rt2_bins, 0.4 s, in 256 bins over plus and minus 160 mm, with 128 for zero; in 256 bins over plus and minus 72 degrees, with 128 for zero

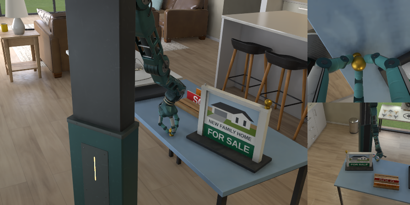R 444 -17 29, 4 -22 -97, 21 -95 23, 25, tips 0 -21 151, 18 10 151, -18 10 151. Base. Camera -979 -642 890, 81 42 -41, 47 -88 3

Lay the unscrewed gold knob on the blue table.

0 127 128 127 128 128 128 216 128 111 136 146 141 140 110 140 138 128 128 128
